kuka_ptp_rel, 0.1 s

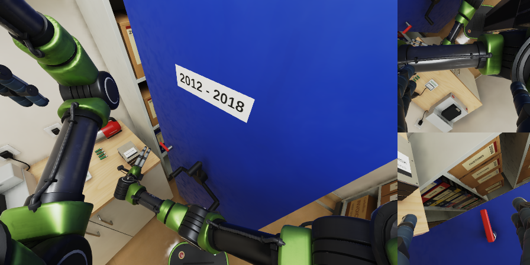R joints -63 35 52 -39 -58 99, 564 301 501, 97 -15 -17, 8 -48 88, 126, tips 0 -75 145, 12 74 147, -12 74 146. L joints 7 92 121 5 107 -4, 231 251 1079, 0 0 -100, -100 0 0, 126, tips 0 75 145, 12 -74 147, -12 -74 147. Torso joints 761. Camera 113 0 1205, 67 -2 -74, -3 -100 0

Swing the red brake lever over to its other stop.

END
